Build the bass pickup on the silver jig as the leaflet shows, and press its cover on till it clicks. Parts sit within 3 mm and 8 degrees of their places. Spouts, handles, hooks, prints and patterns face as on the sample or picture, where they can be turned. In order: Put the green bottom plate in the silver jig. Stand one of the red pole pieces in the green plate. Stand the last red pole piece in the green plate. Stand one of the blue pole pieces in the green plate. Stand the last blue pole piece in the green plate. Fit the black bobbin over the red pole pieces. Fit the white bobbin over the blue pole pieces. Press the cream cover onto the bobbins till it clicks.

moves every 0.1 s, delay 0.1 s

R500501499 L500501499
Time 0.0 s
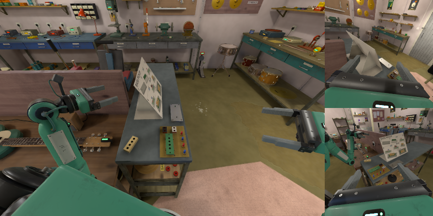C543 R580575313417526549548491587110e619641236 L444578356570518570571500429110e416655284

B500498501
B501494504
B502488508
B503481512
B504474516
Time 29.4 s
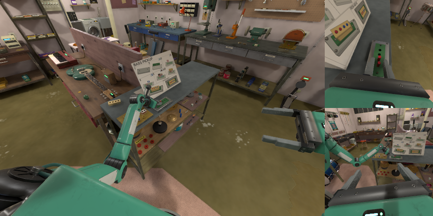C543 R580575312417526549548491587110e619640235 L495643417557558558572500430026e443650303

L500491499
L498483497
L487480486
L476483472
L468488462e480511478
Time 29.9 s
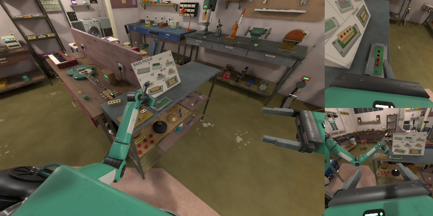C543 R580575312417526549548491587110e619640235 L491637413557558558572500430026e441650303

L465492458e479512472
L464498457e476512469
L463502457e475511466
L465505458501500499500e476510464
L468507461e478508465
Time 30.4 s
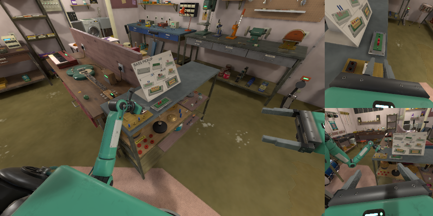C543 R580575312417526549548491587110e619641235 L473634392557558559572500431026e430656287

L475509470e483505472
L482509479e489502480
L489508487e494501488
L493506492e496500494
L496504495e497499498
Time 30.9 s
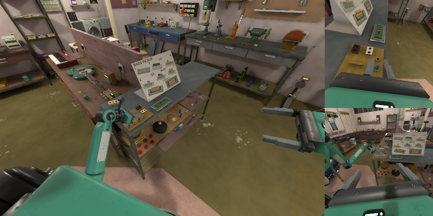C543 R580575313417526549548491587110e619640236 L463637380557557559572500431026e422659272

L497503496e498499500
Le499499502
hold
hold
L501506501500501500500
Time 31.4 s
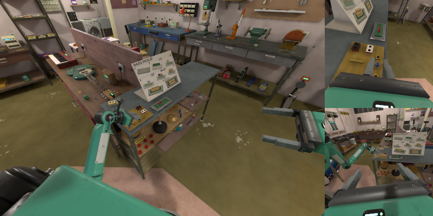C543 R580575313417526549548491587110e619641236 L462638379557557559572500431026e421659270

L502511502
L502512502
L501510501500500501500
L500507500
L500505499500500500500
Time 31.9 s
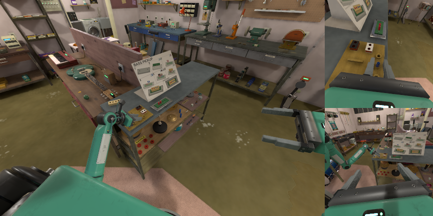C543 R580575313417526549548491587110e619641236 L463643380557558558571500430026e421660269

L500504499
hold
hold
L499501499500500500474
hold
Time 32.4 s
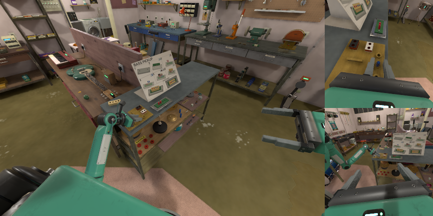C543 R580575313417526549548491587110e619641236 L463644380557557558571500430026e421660268

hold
hold
L500499500
L500491500
L501482501e502498516
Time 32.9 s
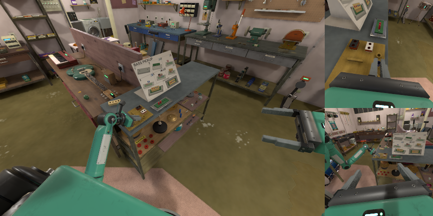C543 R580575313417526549548491587110e619641236 L463643380557558558571500430009e421660268

L509477510e507496528
L519477520e512494539
L526479530e517491545
L530483534e521489545
L532487536e523487543
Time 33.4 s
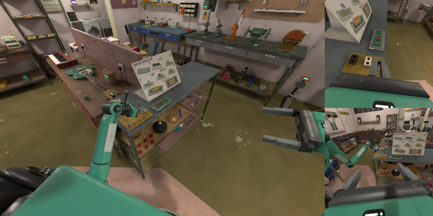C543 R580575313417526549548491587110e619641236 L472632390557558558571500430009e426657282

L533492536e524487539
L533496537e525486536
L533500537e525485533
L533504537e525484530
L532508537e525484528
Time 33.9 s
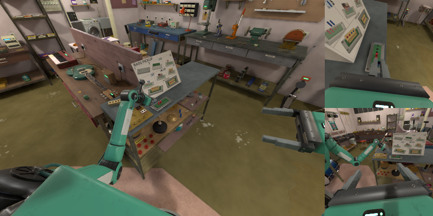C543 R580575312417526549548491587110e619641236 L489629410557558558571500430009e438651301

L531512535
L527515531
L520515523
L514514515
L508510509
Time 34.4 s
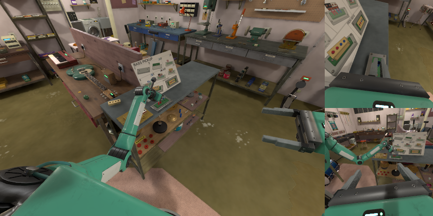C543 R580575312417526549548491587110e619640235 L503636426557558558571500430009e448644312

L504508505
L502507502
L500507500
L499505500
L499504500
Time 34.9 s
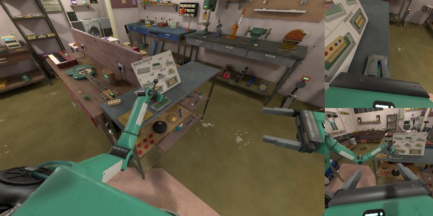C543 R580575312417526549548491587110e619640235 L505639428557558558571500430009e449643313

hold
hold
hold
L498502498500499500500e504499500
L497503497e504500499
L497504497
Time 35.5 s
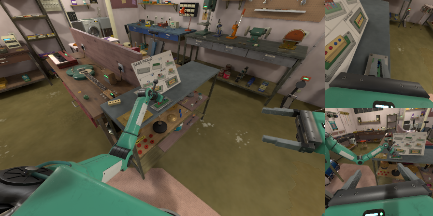C543 R580575312417526549548491587110e619641235 L505640428557558559572500430009e450643313

L498505498499500500500
L499507499
L499509499
L499512499500500501500
L499514499
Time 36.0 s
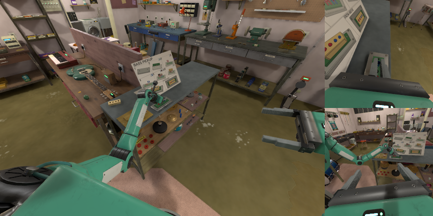C543 R580575312417526549548491587110e619641236 L505642428557557559572500431009e450644312

L499513499
hold
hold
hold
L499506499
L499501499498500501517
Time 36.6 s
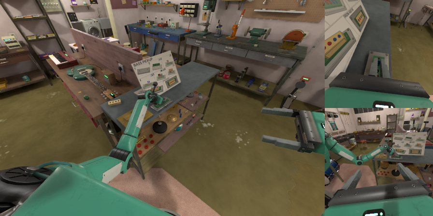C543 R580576313417526549548491587110e619641236 L505643428557556560572501431009e449645312

L499500499
hold
hold
L499498499
L499491500
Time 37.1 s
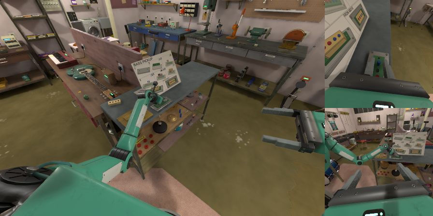C543 R580575312417526549548491587110e619640235 L505643428557558559572500431026e449644311

L498482497
L488480486e496502498
L476484473e488510488
L467488464e480514481
L464490460e476514477
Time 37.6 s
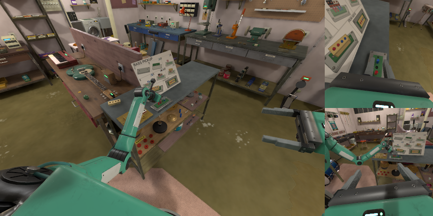C543 R580575312416526549548491587110e619640235 L500635422556558559572500431026e446646309

L463494458e475514475
L463496458e474513474
L463498458e474512472
L462500458e473510470
L463502458e474509468
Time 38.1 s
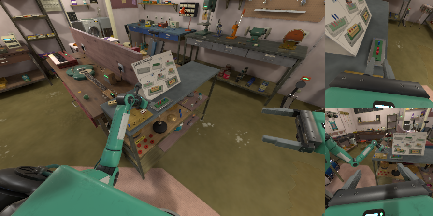C543 R580575312417526549548491587110e619640236 L481631401556558559572500431026e433654294

L463504458e475508467
L463506458e475507464
L463508458e476505462
L465509461e479503461
L468511464e482501462
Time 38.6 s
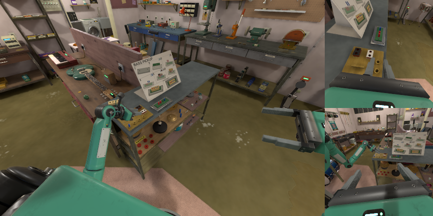C543 R580575312417526549548491587110e619640236 L462633379556558559572500431026e420658274

L475511472e487500469
L482509480e491499479
L489507488e495499488
L493506492
L496504495
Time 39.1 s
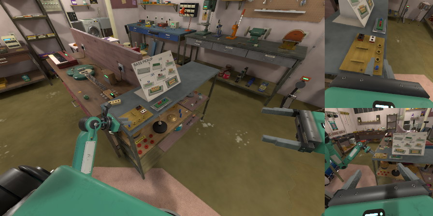C543 R580575313417526549548491587110e619641236 L450637366557558559572500431026e414659258

L497503497
hold
L499501499
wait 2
L502506501
L504511504500501500500
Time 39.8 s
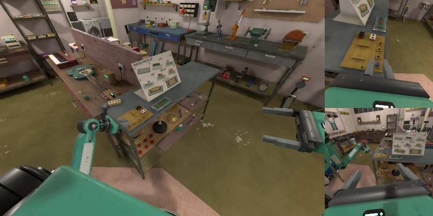C543 R580575313417526549548491587110e619641236 L449638365557558559572500431026e414659256

L503512504
L502510502
L500508500
L500506499
L500504499
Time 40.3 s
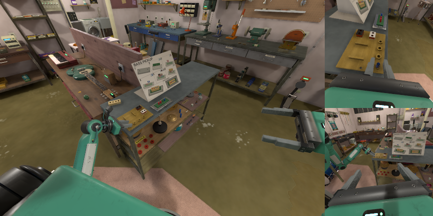C543 R580575313417526549548491587110e619641236 L451643367557558558571500430026e415659255

hold
hold
L499501499500500500474
hold
hold
